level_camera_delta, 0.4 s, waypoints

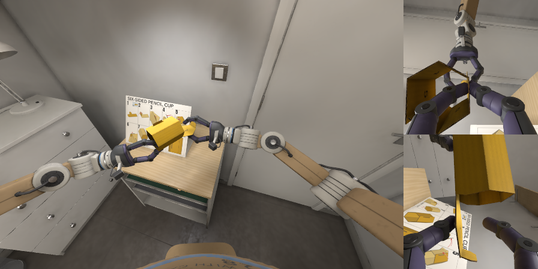R -58 351 397, -95 6 30, -1 -99 16, 32, tips 0 -25 146, 0 24 147. L -153 371 311, 95 -1 30, 5 99 -13, 0, tips 0 3 145, 0 -8 146. Camera 660, 0 70 72, 100 0 0

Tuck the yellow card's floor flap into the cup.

R501503500503499497501t500500500i500500500 L500500500500500500501t500479487i500533478
